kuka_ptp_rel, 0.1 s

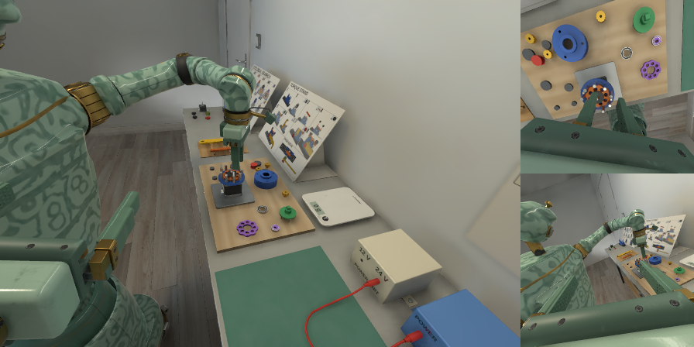R joints 60 60 -24 118 -52 77 -65, 393 -152 1156, -20 98 -8, 97 19 -13, 110. L joints 121 53 -101 106 -114 110 12, 499 262 974, 0 0 -100, -9 -100 0, 34. Torso joints 234. Camera 599 -321 1322, -5 83 -55, 100 9 5

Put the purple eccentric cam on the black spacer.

R: PTP_REL {A1 0.03, A2 0.01, A3 0.01, A4 0.13, A5 0.01, A6 -0.12, A7 0.13}
L: PTP_REL {A1 -1.73, A2 -3.71, A3 0.36, A4 -4.06, A5 -0.03, A6 -1.08, A7 1.45}
